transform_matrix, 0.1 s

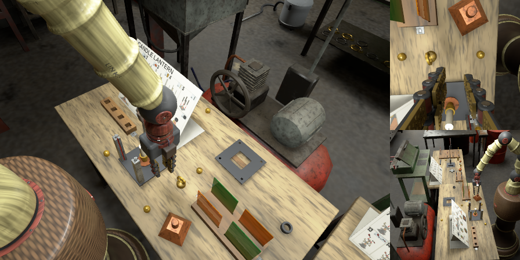R 380 -162 218, 0 1 -100, -98 20 0, 28. Camera 139 -424 863, 51 34 -79, 61 -79 6
matrix: -0.198 -0.980 0.001 0.380 -0.980 0.198 0.014 -0.162 -0.014 0.001 -1.000 0.218; gripper: 0.028

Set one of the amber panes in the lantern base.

matrix: -0.199 -0.980 -0.001 0.388 -0.980 0.199 0.003 -0.222 -0.003 0.001 -1.000 0.211
